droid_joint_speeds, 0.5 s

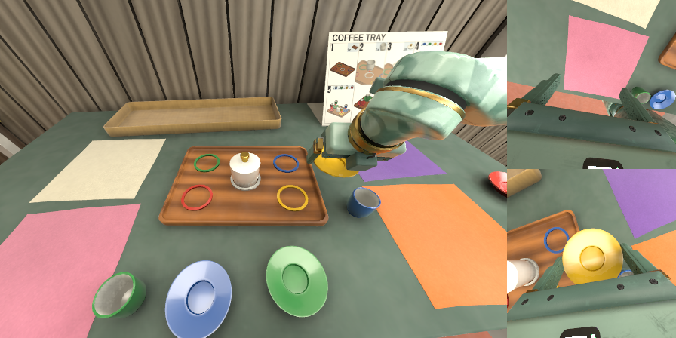R joints 145 53 -108 135 -132 100 -118, 524 -219 96, 49 -10 -87, -20 -98 1, 101. L joints 40 133 -6 121 164 -99 50, 397 398 182, 0 0 -100, 0 -100 0, 110. Torso joints 106. Base. Head -6 46. Camera 266 -8 353, 69 -7 -72, -10 -100 0

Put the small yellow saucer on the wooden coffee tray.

[-0.06, -0.52, 0.07, 0.08, 0.03, -0.05, 0.46, 0.12, 0.02, 0.01, 0.00, -0.01, 0.02, -0.02, 0.00, 0.00, -0.006, 0.000, 0.000, 0.000, 0.00, 0.00]
